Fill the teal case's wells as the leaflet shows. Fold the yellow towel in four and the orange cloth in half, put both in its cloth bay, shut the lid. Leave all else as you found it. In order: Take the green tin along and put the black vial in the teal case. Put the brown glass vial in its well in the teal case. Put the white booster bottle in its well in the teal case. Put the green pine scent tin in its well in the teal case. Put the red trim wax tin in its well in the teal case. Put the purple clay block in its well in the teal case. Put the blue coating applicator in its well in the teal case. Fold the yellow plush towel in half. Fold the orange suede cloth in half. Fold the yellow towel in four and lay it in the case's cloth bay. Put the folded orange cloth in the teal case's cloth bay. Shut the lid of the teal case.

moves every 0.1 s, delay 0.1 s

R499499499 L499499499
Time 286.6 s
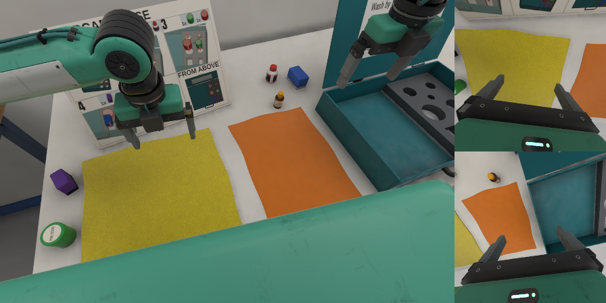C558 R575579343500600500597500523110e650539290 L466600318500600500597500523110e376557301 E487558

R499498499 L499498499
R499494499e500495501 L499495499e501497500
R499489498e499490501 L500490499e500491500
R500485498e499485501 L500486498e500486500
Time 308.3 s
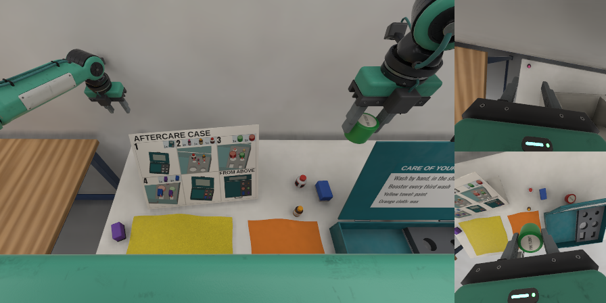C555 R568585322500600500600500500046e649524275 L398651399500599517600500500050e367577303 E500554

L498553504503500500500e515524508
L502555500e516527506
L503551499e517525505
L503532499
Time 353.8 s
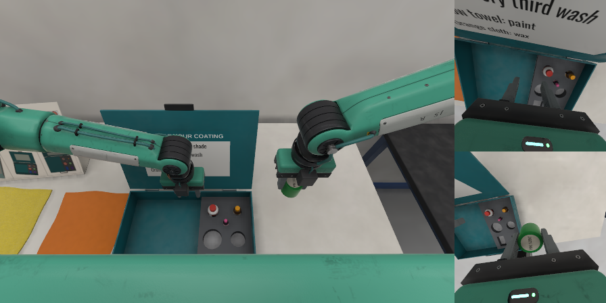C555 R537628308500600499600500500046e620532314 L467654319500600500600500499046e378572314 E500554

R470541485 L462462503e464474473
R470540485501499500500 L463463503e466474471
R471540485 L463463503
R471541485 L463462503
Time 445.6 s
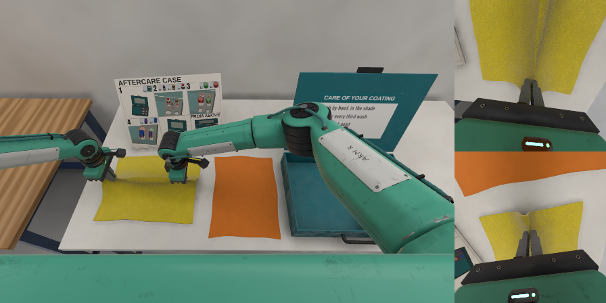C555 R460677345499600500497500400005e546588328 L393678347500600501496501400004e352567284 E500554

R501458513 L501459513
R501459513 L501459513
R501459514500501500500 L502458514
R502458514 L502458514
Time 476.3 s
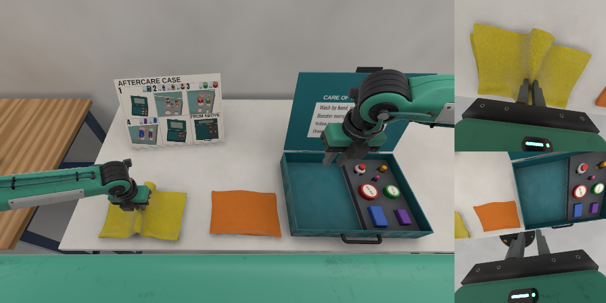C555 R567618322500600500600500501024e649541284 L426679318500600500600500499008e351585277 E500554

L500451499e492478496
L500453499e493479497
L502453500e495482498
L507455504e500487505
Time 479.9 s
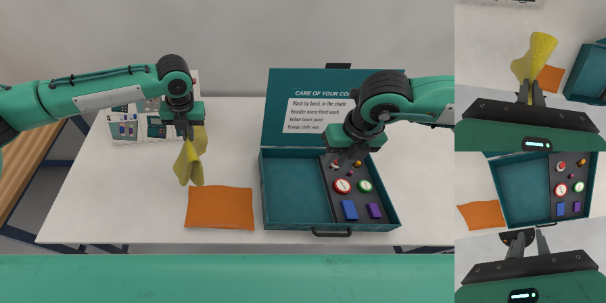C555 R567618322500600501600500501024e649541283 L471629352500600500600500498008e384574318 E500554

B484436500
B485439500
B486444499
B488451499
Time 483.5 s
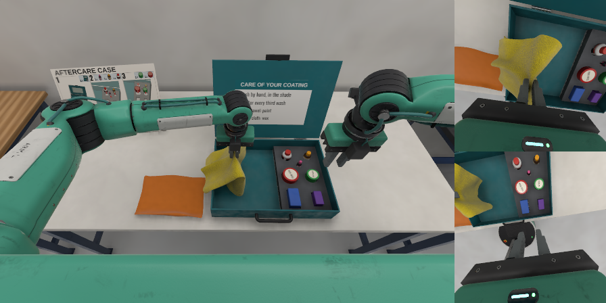C555 R567618322500600501600500501024e649541283 L509658353500600499600500497008e420591327 E500554

L524529498e528515498
L524529498e529513498
L525529499
L525529499
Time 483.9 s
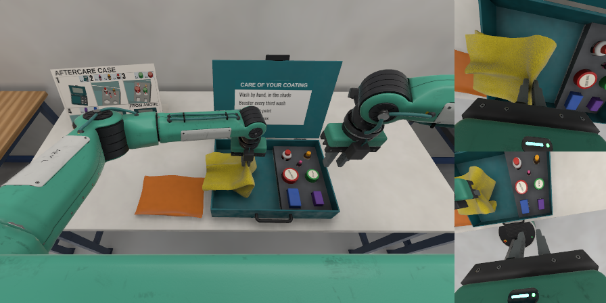C555 R567618322500600501600500501024e649541283 L520671352500600499600500497008e433597326 E500554

L523527498
L522524499
L520522499
L520522499
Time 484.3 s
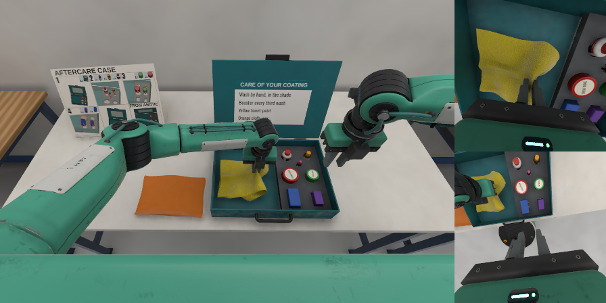C555 R567618322500600501600500501024e649541283 L530682352500600499600500497008e445603323 E500554

L520521499
L519519498
L512511498
L503503499
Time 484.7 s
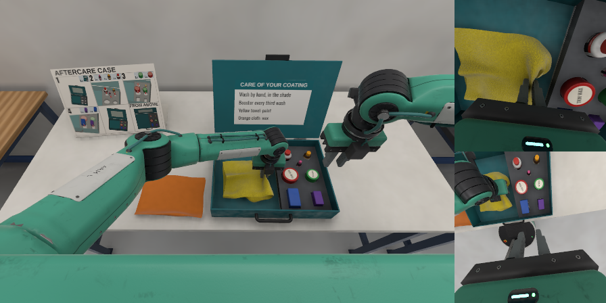C555 R567618322500600501600500501024e648541283 L538690352500600499600500497008e455607320 E500554

hold
hold
hold
hold
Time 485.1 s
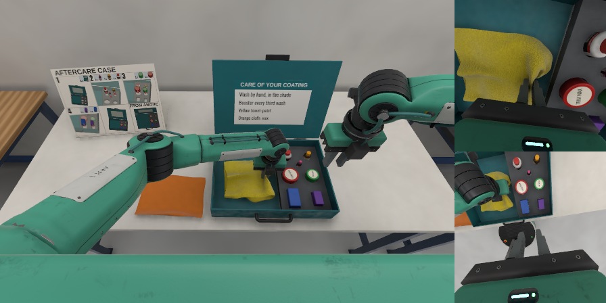C555 R567618322500600501600500501024e649541283 L538690352500600499600500497008e455607320 E500554

L490483499e487490508
L479466499e472483514
L474458500501499499500e466481514
L475458499e469482511
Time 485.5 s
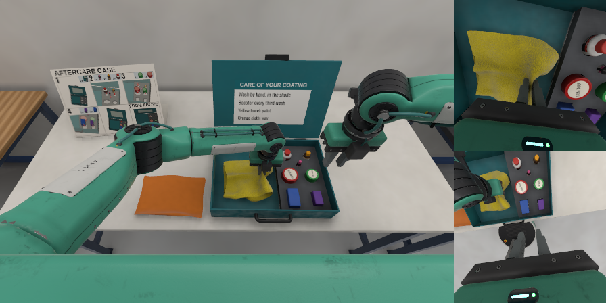C555 R567618322500600500600500501024e648541283 L530678352501600501600499498008e445601324 E500554

L476455499e472480511
L478453499e474479510
L480451499e476477509
L480451499
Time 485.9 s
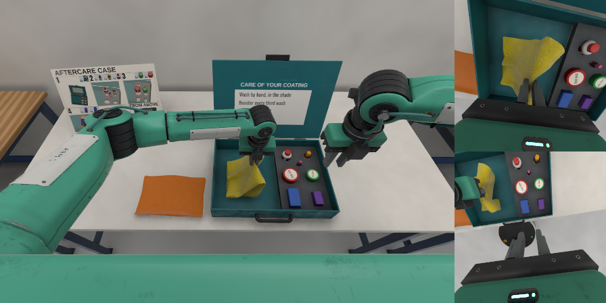C555 R567618322500600500600500501024e649541283 L522661352501600501600499498008e432592328 E500554

L479451499
L479451499
L477452499
L474456499e477475503
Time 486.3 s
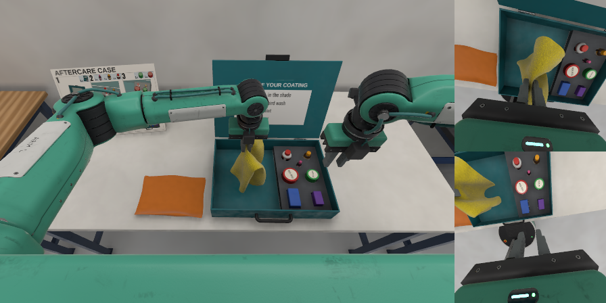C555 R567618322500600500600500501024e649541283 L512638352501600501600499498008e422583330 E500554

L466463499
L458473499
L452484500
L449493500
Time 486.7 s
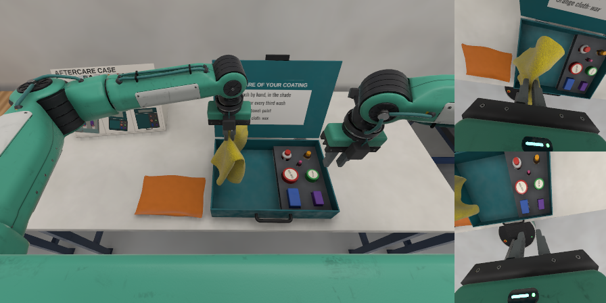C555 R567618322500600500600500501024e649541283 L497629353501600501600499498008e406576328 E500554

L449500499
L451505500
L458514500e468501483
L466522500
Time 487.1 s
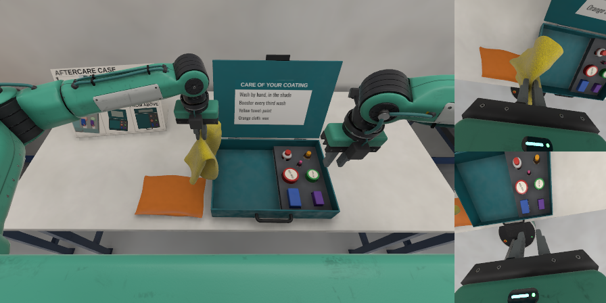C555 R567618322500600501600500501024e649541283 L477632353501600500600499498008e389577320 E500554

L471529500
L477530499
L486519499
hold
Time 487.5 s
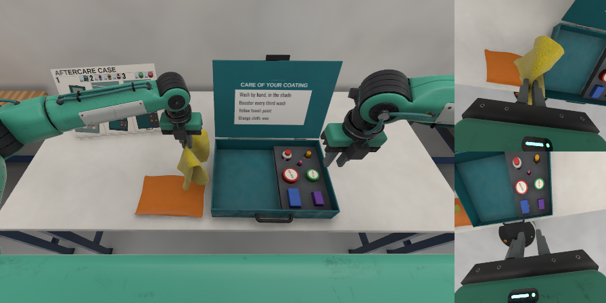C555 R567618322500600500600500501024e649541283 L467643353501600500600499498008e382581315 E500554

hold
hold
hold
hold
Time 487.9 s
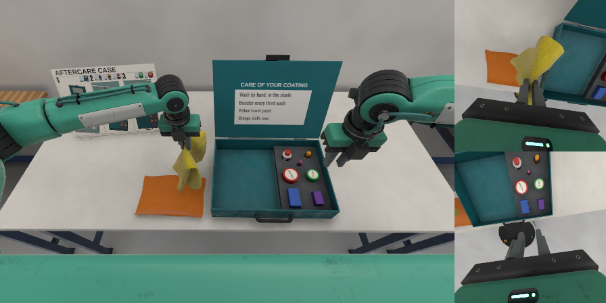C555 R567618322500600501600500501024e649541283 L467643353501600500600499498008e382581315 E500554

hold
hold
hold
hold
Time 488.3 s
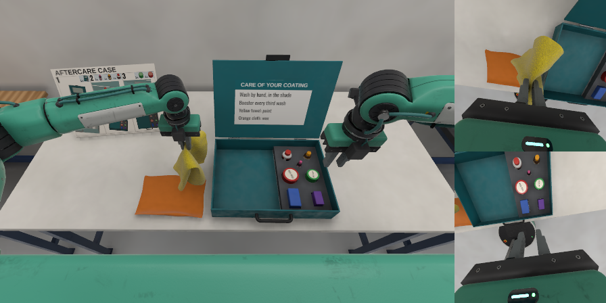C555 R567618322500600500600500501024e649541283 L467643353501600500600499498008e382581315 E500554

hold
hold
hold
hold
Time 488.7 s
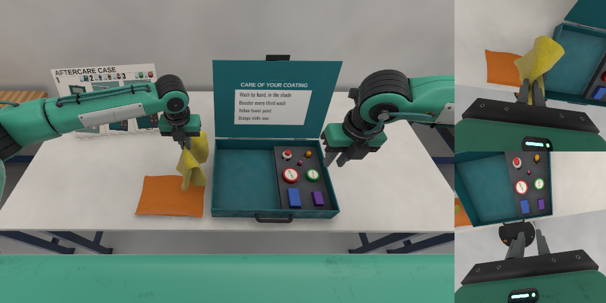C555 R567618322500600501600500501024e649541283 L467643353501600500600499498008e382581315 E500554

hold
hold
hold
hold
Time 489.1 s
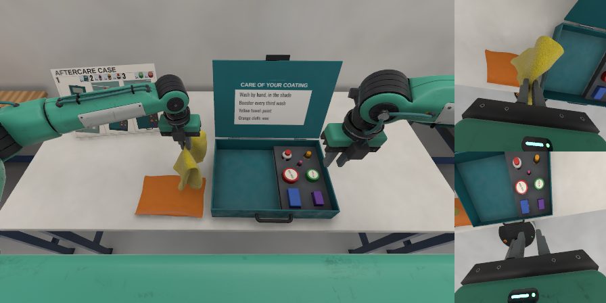C555 R567618322500600501600500501024e649541283 L467643353501600500600499498008e382581315 E500554

hold
hold
hold
hold
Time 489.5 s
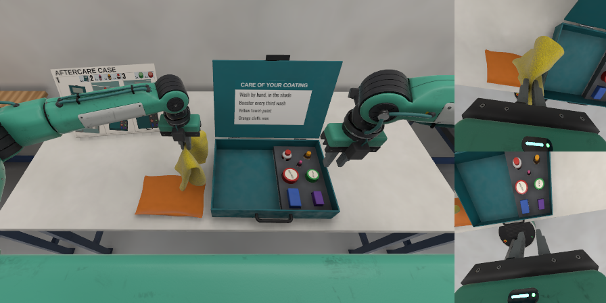C555 R567618322500600500600500501024e649541283 L467643353501600500600499498008e382581315 E500554

hold
hold
hold
hold
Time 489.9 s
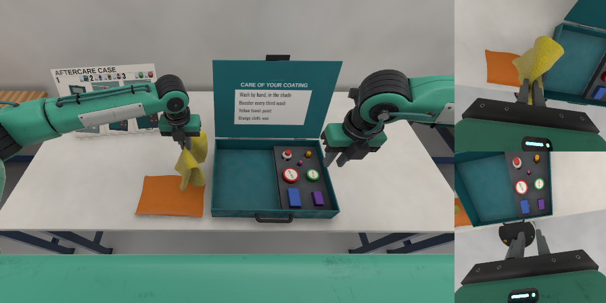C555 R567618322500600500600500501024e649541283 L467643353501600500600499498008e382581315 E500554

hold
hold
hold
hold
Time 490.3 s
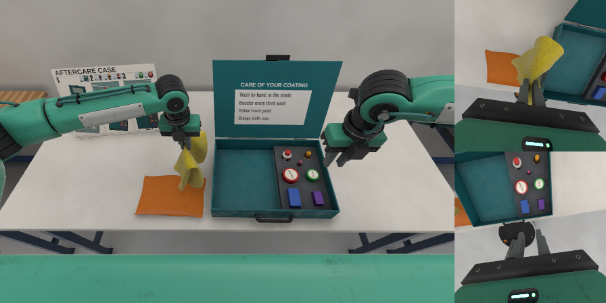C555 R567618322500600501600500501024e649541283 L467643353501600500600499498008e382581315 E500554

hold
hold
hold
hold
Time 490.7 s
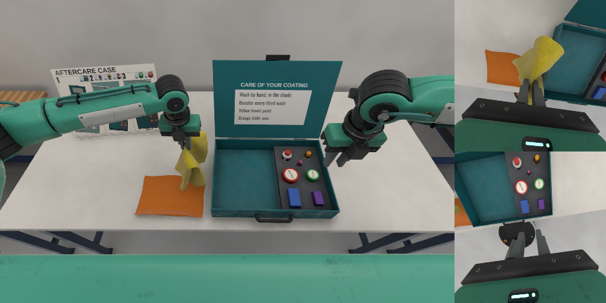C555 R567618322500600501600500501024e649541283 L467643353501600500600499498008e382581315 E500554

hold
hold
hold
hold
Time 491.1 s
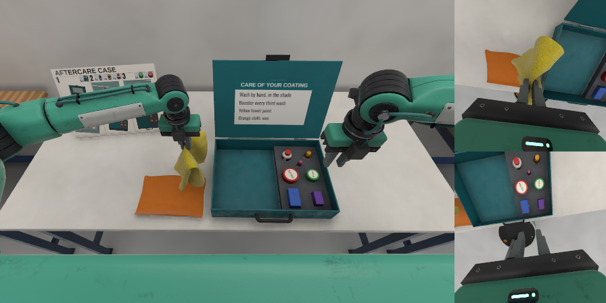C555 R567618322500600501600500501024e649541283 L467643353501600500600499498008e382581315 E500554

hold
hold
hold
hold
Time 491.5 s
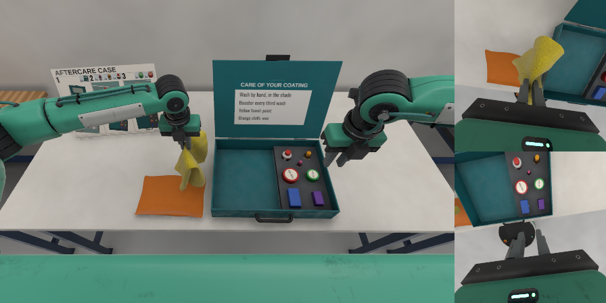C555 R567618322500600501600500501024e649541283 L467643353501600500600499498008e382581315 E500554

hold
hold
hold
hold
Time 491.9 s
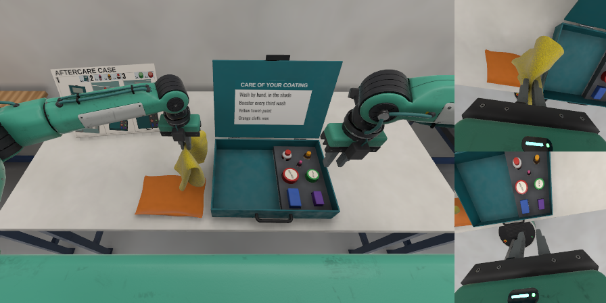C555 R567618322500600500600500501024e649541283 L467643353501600500600499498008e382581315 E500554

hold
hold
hold
hold
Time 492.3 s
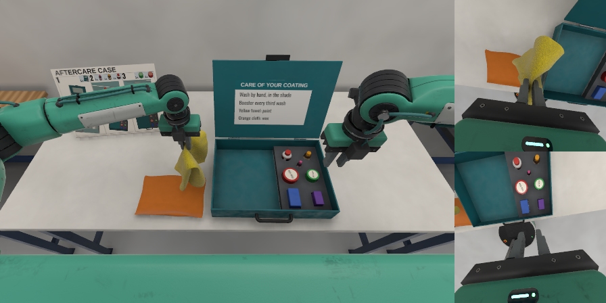C555 R567618322500600500600500501024e649541283 L467643353501600500600499498008e382581315 E500554

hold
hold
hold
hold
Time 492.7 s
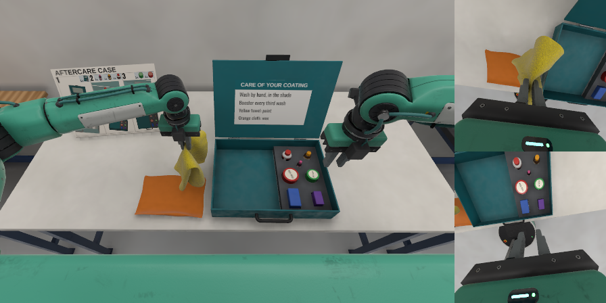C555 R567618322500600501600500501024e649541283 L467643353501600500600499498008e382581315 E500554

hold
hold
L510510499
L521520499500500501500
L530522498
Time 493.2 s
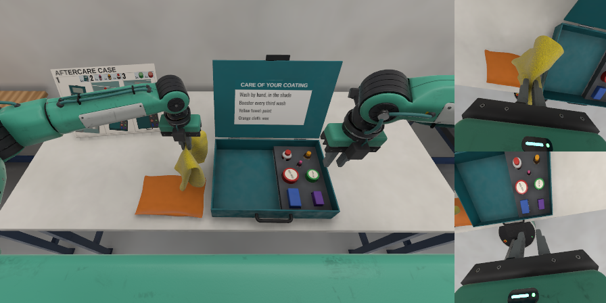C555 R567618322500600501600500501024e649541283 L470646353501600500600499498008e386584317 E500554

L534515499
L537510498e532508514
L537508498e534506514
L537508498
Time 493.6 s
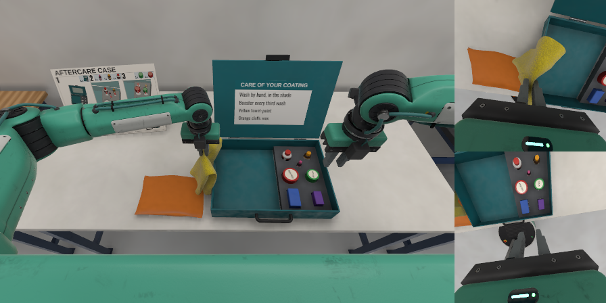C555 R567618322500600500600500501024e649541283 L485653353500600500600500498008e400588322 E500554

L536511498
L534515498
L532519499
L531521499
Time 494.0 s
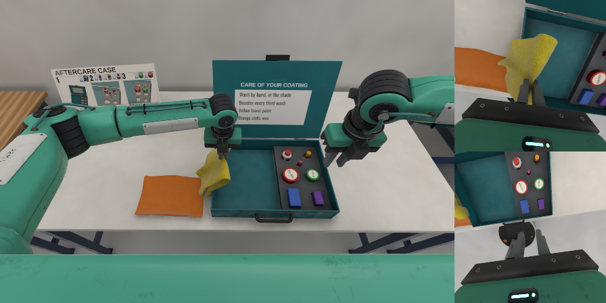C555 R567618322500600501600500501024e649541283 L500659353499600500600501498008e414593325 E500554

L531522498e534511503
L530523498
L530523498
L530523499
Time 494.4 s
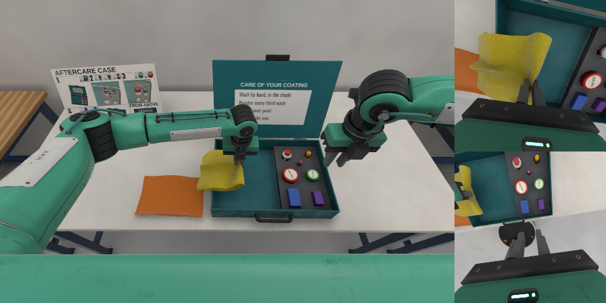C555 R567618322500600501600500501024e649541283 L514669352499600500600501498008e428598326 E500554

L529524499
L525523499
L523521498
L520520499
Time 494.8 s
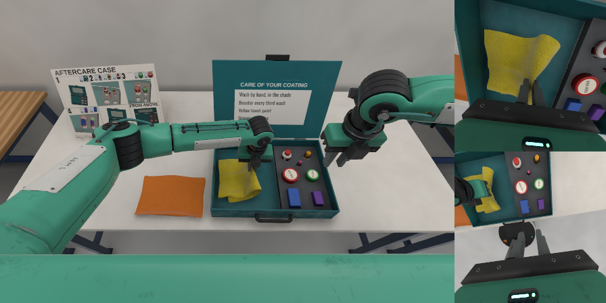C555 R567618322500600501600500501024e649541283 L527681352499600500600501498008e441604323 E500554

L519520499e528507494
L519521498e529506493
L518519498
L511511499
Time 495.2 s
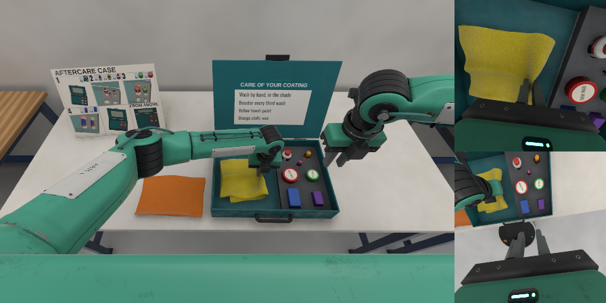C555 R567618322500600501600500501024e648541283 L535689352499600500600501498008e453607320 E500554

L503503499
hold
hold
hold
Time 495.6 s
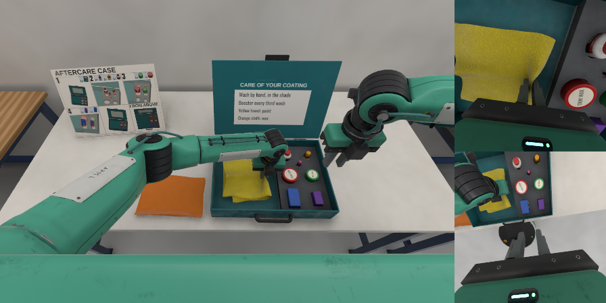C555 R567618322500600501600500501024e648541283 L537691352499600500600501498008e454607320 E500554

hold
L503501499
L506504499
L507505499
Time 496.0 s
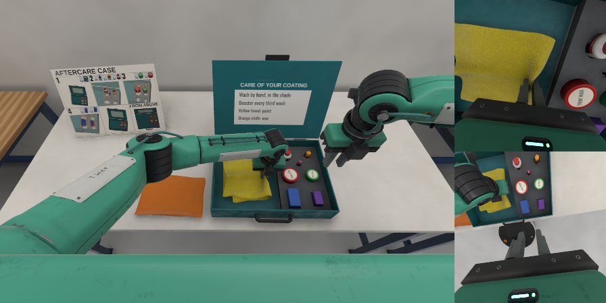C555 R567618322500600500600500501024e648541283 L538692352500600500600500498008e456608319 E500554

L506504499500500500520
L503503499
hold
L498500499
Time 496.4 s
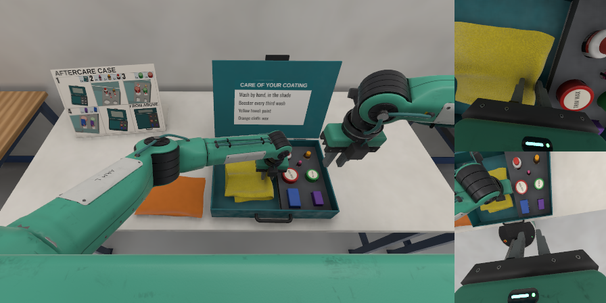C555 R567618322500600501600500501024e648541284 L540694352499600500600501498028e458608318 E500554

L499496499
L501482499
L504467499
L502455498
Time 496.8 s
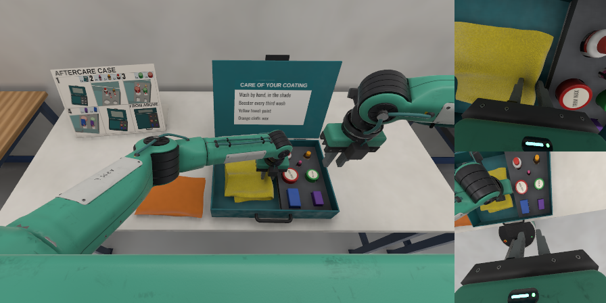C555 R567618322500600500600500501024e648541283 L541689352499600500600501498028e457606320 E500554

L496454496500501500500e487479514
L481465494500507500500
R496501499500501500503 L466482490500514500503
R481510498500508500500 L454493488499518500500
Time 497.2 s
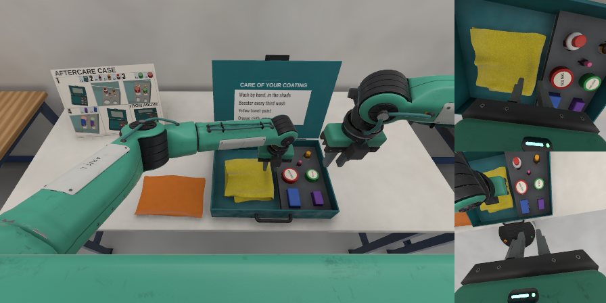C555 R567618322500600501600500500024e648541284 L536673350500600501600500491028e445599325 E500554

R465519498500516500503 L449497487499519500504
R458524498500519500500 L448499486500519500500e451494501
R458525498500519500500 L448500485500519500500e451491499
R459525497501519500500 L449499485499519500500e452491496
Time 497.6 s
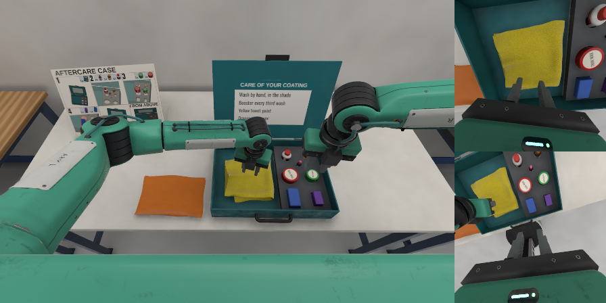C555 R551628321500600500597500475028e636543301 L513672344500600501592500461034e424597325 E500554

R459525496501520500504 L450499485499520501503e453491494
R458525496500520501500e460516536 L450499486500519501500e454490492
R458525497500519501500e459518533 L449500485500519500500e454489489
R459524498501519501500e458521529 L449499486499519500500
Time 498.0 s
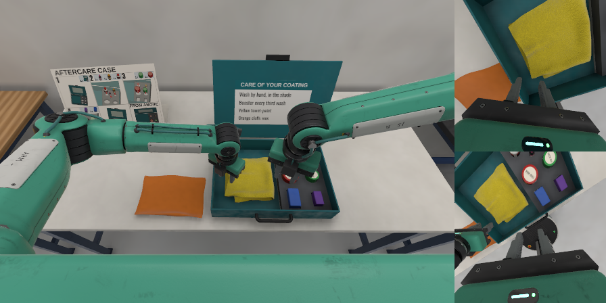C555 R536638320500600500587500450032e619549317 L494671339500600501579501439037e403592322 E500554

R459524497501520501505 L449499486499519500504
R459525497500520501500 L450498485500519500500
R459526497500519500500 L450499484500519501500
R459525498501519500500 L451499486500519501500
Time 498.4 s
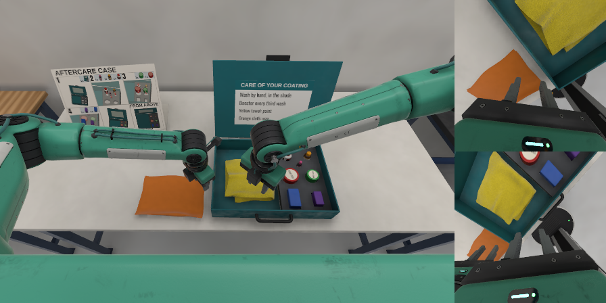C555 R519649320500600500569500427037e601561327 L473671333501600500559500419041e384587313 E500554

R459525498501520501504e457525513 L450499486500519500503
R460524498500520501500e460526509 L450498486500519500500e461481473
R460524498501519501500e461529506 L450499485500519501500e465481472
R459525497501519501500e460530503 L451499486500519501500e466482469
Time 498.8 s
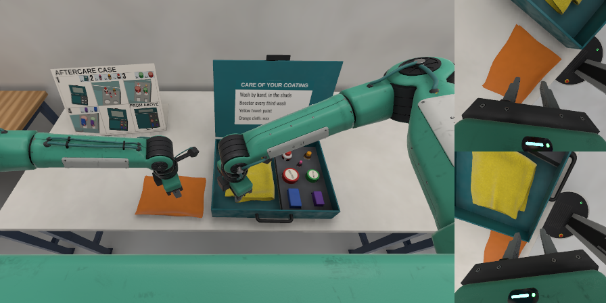C555 R501660319501600500545499410041e584572332 L452671328501600501533500406044e367579301 E500554

R461525497500519501504e461527501 L452499486499519500504
R461525497500520501500e461528498 L452499486499519500500
R461525498501519500500e462529495 L457503487500518500500
R461525498501519500500e462530492 L469519491500512501500
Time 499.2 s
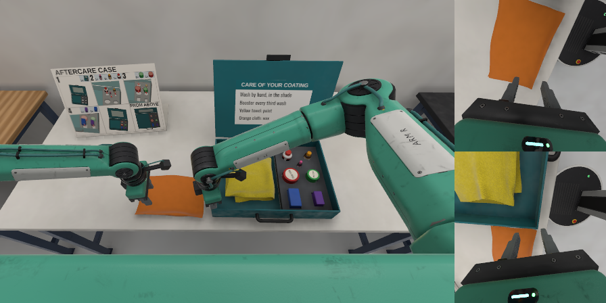C555 R481673319501600499514499401045e567584331 L429671322501600500502500400048e354573286 E500554

R463523498501518501500e464526491 L482532494500506501500
R478514499501511501500 L493524497500503501500
R493504499500504501503 L499508499
R502499499 L502499499
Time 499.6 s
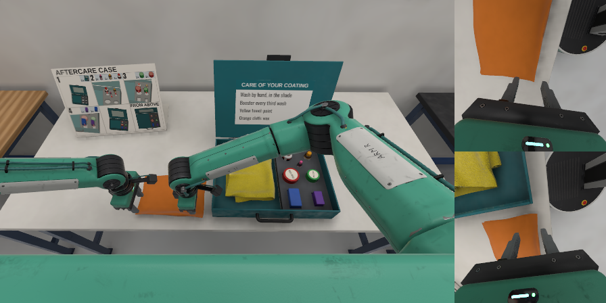C555 R471679318501600500496500400045e557591329 L424681320500600500496500400048e354575284 E500554

hold
hold
hold
hold
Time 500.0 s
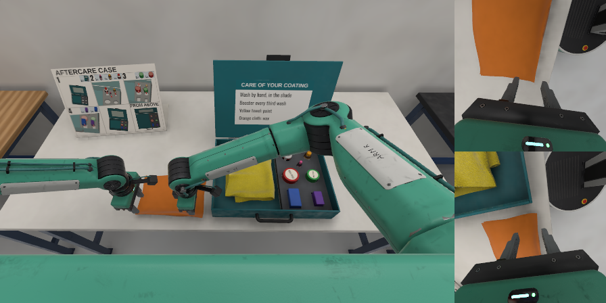C555 R471679318500600500496500400048e557591329 L423681320500600500496500400048e353575285 E500554

hold
hold
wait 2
R502499500 L502499500
hold
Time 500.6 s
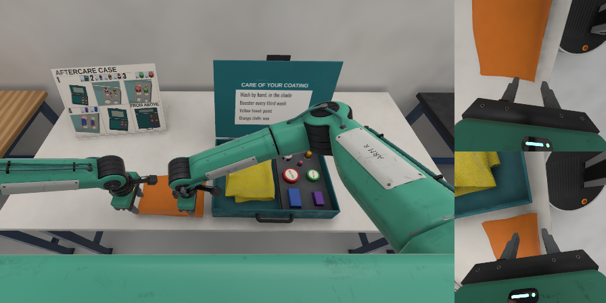C555 R471679318500600500496500400048e557591329 L424681320500600500496500400048e354575285 E500554

R502499499
hold
hold
R501502499 L501501498
R498517496501501500500 L499516497
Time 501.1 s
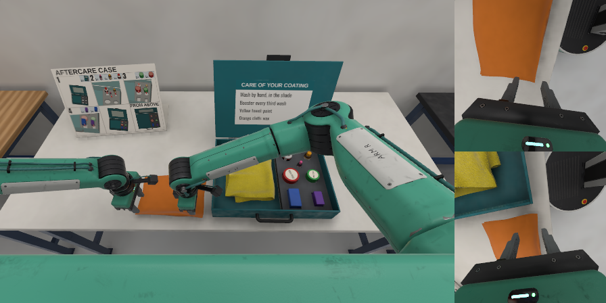C555 R471679318500600500496500400048e558592329 L424681320500600500496500400048e354576285 E500554

R496534492 L497532495500501499500
R497538494501501500500 L497536496
R499532497 L499530498
R502519499 L501517499
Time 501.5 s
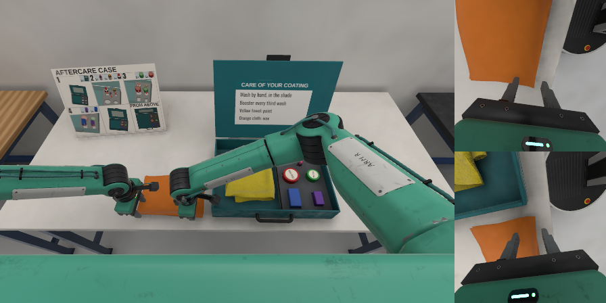C555 R470693317501600500495500400048e554600325 L423693319501600500495500400048e357582286 E500554

R502508499 L502506499
R501502499 L501501499
R501501499 L500501499
R501502500 L500502499
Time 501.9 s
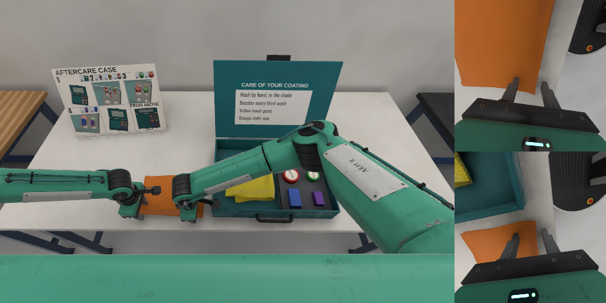C555 R470697316500600501495501400048e553602324 L423697319501600500495500400048e357584287 E500554

R501502500
R501502499 L501501499
R501503499500500500483 L501501499500500501484
L501501499
